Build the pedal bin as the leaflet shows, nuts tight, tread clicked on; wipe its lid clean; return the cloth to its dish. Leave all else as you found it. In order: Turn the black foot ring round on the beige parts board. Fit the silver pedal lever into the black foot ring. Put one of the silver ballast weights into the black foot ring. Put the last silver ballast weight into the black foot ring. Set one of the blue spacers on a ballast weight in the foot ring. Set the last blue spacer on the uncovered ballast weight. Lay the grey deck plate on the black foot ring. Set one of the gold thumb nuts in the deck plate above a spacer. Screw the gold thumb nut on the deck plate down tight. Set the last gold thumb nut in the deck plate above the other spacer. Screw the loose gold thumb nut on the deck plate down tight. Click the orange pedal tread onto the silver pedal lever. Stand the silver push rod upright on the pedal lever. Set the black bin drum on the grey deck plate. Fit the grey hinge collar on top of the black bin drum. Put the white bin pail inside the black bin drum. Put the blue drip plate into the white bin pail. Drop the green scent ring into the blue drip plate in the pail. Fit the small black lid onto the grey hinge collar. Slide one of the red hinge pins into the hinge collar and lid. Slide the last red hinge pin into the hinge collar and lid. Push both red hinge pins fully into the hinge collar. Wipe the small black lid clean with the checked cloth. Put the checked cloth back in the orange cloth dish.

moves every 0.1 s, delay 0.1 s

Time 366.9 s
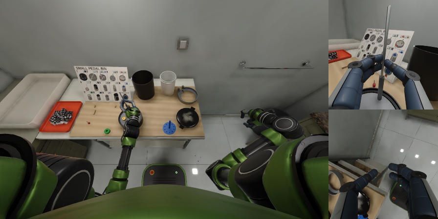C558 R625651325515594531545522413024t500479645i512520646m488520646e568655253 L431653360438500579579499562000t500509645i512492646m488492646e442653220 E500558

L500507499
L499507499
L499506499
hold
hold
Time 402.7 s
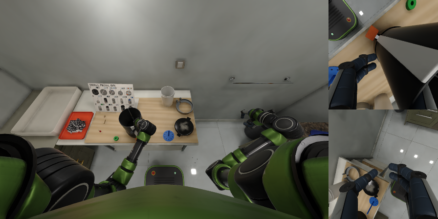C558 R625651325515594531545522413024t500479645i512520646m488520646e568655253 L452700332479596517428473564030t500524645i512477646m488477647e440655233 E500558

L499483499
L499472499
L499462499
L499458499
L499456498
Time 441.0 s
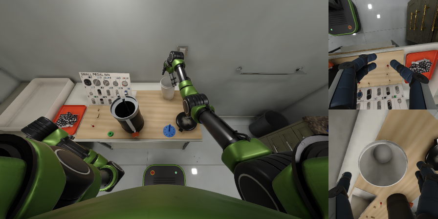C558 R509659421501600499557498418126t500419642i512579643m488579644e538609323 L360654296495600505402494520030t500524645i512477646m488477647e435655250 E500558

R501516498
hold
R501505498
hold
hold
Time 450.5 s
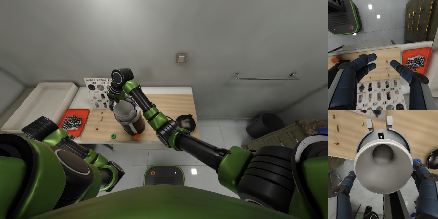C558 R437645343501600500595499531122t500430646i512569647m488569647e507625293 L361654296495600505402494520030t500524645i512477646m488477647e436655251 E500558

R502536498
R501527498
R501516498
R501508499
hold
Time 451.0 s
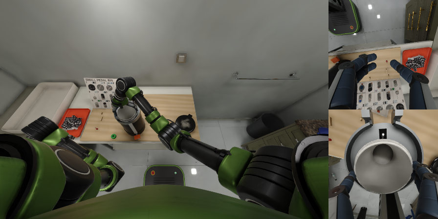C558 R437657343502600500593498536122t500430646i512569647m488569647e510628291 L361654296495600505402494520030t500524645i512477646m488477647e436655251 E500558

hold
hold
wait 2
R501499498
R501501498
R501503498
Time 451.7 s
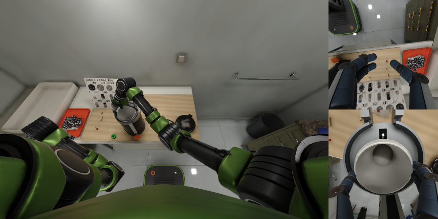C558 R437658344502600500593498536122t500430646i512569647m488569647e510628291 L361654296495600505402494520030t500524645i512477646m488477647e436655251 E500558

R501505498
R501506498
R501507498
R501507498
R501505498
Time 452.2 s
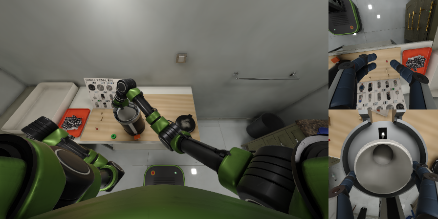C558 R437660343501600500593499536122t500430646i512569647m488569647e510629290 L361654296495600505402494520030t500524645i512477646m488477647e435655251 E500558

hold
R501498499
R501498499500500500500
hold
hold
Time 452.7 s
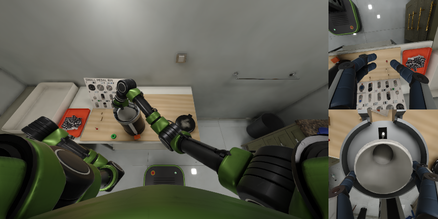C558 R436660344501600500593499536122t500430646i512569647m488569647e510629290 L360655296495600505402494520030t500524645i512477646m488477647e435655251 E500558

hold
hold
R501499498t500507502i500494502m500492502
Rt500501500i500499500m500499500
Rt500499500i500501500m500501500
Rt500497500i500503500m500503500
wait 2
Rt500497500
hold
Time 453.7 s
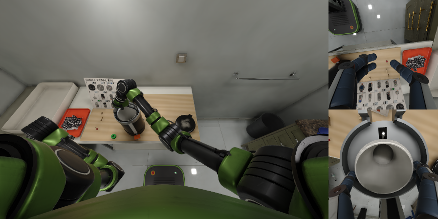C558 R436660343501600500593499536126t500428646i512573647m488573646e510629290 L361654296495600505402494520030t500524645i512477646m488477647e435655251 E500558

hold
Rt500497499
Rt500496498
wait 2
R501493499t500496498
R501486499t500495498
R501477499
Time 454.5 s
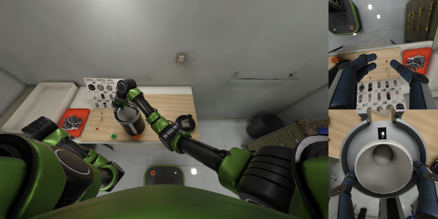C558 R437660343501600500593499536126t500427646i512573647m488573646e510629290 L360654296495600505402494520030t500524645i512477646m488477647e435655251 E500558

R501472498
R500476498
Rt500500501
Rt500502501
Rm500501500
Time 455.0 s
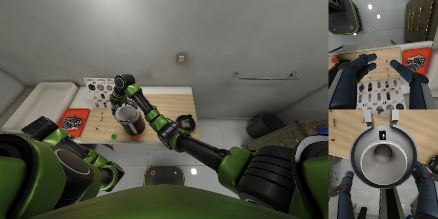C558 R436652343501600501593499536126t500423645i512573647m488573646e509627292 L361654296495600505402494520030t500524645i512477646m488477647e436655251 E500558

Ri500501500
hold
R502498498t500504500i500496500m500495500
R506495497500501500500t500512500i500488500m500487500
R511491496500502500500
R520485494500504500500t500511500i500490500m500488500
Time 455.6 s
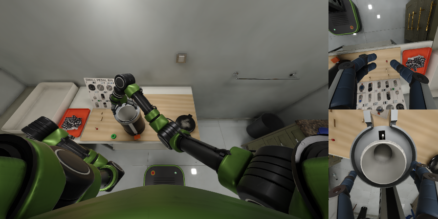C558 R437651343501600500593499536116t500433646i512566647m488565647e509627292 L361654296495600505402494520030t500524645i512477646m488477647e436655251 E500558

R528482492500506500500t500510499i500490499m500488500
R541482489500508500500t500511500i500489500m500488500
R552485486500510500500t500511500i500489500m500488500
R565490482500512500500t500512500i500488500m500488500
R574494480500513501500t500511500i500489500m500488500
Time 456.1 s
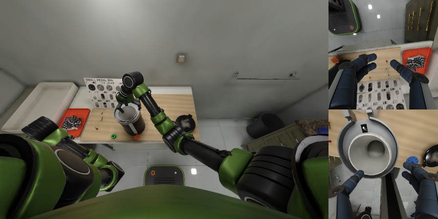C558 R450645340501600501596499527084t500449646i512550647m488548647e515633289 L361654296495600505402494520030t500524645i512477646m488477647e436655251 E500558

R581497478501515502500t500511500i500489500m500488500
R584499477501516503500t500512500i500488500m500488500
R584502477502517504500t500512500i500488500m500488500
R580505478502517504500t500512500i500488500m500488500
R572512480501516501500t500511500i500489500m500495500
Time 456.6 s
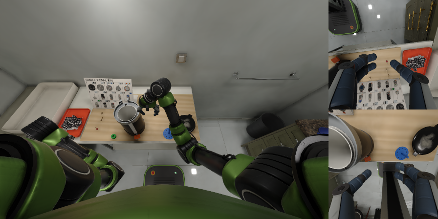C558 R481644332497600503600503506049t500466646i512533647m488531647e533646279 L360654296495600505402494520030t500524645i512477646m488477647e435655251 E500558

R563521483499514499500t500506500i500495500m500495500
R551535486497512496500t500502500i500499500m500499500
R541547489496511496500t500505498i500497499m500495499
R531555491497511496500t500501500i500497500m500498500
R523559493498511498500t500504499i500496499m500497499
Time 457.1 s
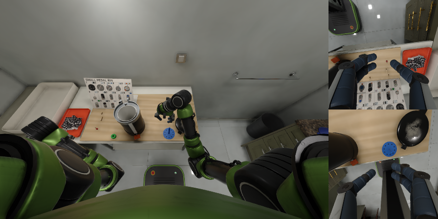C558 R502656327499600501599502488033t500475645i512526646m488524646e547653264 L360654296495600505402494520030t500524645i512477646m488477647e435655251 E500558

R517555494500510499500t500499500i500499500m500500501
R513548495500508500500t500499500m500501500
R510537497501507500500
R507527498
R504516498
